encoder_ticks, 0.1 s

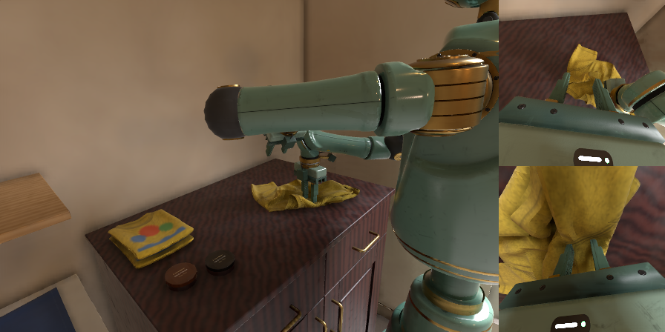R joints 42 4 -50 80 79 -130 19, 446 -30 24, 0 0 -100, -98 20 0, 32. L joints 90 38 -97 119 66 -74 -91, 500 76 214, 60 -28 -75, -42 -91 0, 44. Torso joints 442. Base. Camera -78 726 487, 69 -63 -35, -69 -72 -6
2527,2090,1475,2962,2947,571,2261,32,3073,2485,946,3403,2800,1202,1012,44,442,0,0,2048

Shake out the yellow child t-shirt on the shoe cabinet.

2526,2090,1474,2964,2948,570,2263,29,3073,2485,946,3403,2800,1203,1011,44,441,0,0,2048
